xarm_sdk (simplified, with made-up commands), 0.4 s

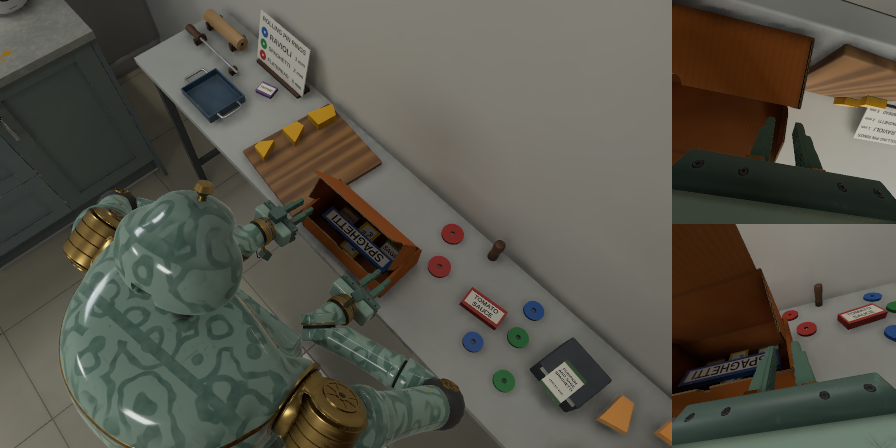R 405 -122 119, 93 -15 -33, -17 -99 -3, 22. L 449 150 116, 94 -16 -30, 17 98 2, 26. Base. Camera -5 -308 1227, 37 29 -88, 60 -80 -1
right.set_servo_cartesian([404.8, -121.5, 119.1, -175.3, -70.7, -14.2])
right.set_gripper_position(167)
left.set_servo_cartesian([449.3, 150.2, 115.9, 176.0, 72.6, 166.2])
left.set_gripper_position(199)
base.move(0.0, 0.0, 0.0)

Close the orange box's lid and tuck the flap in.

right.set_servo_cartesian([393.6, -159.1, 135.2, -175.4, -54.4, -12.5])
right.set_gripper_position(136)
left.set_servo_cartesian([423.8, 131.1, 166.1, 141.4, 64.9, 123.9])
left.set_gripper_position(245)
base.move(0.0, 0.1, 0.0)
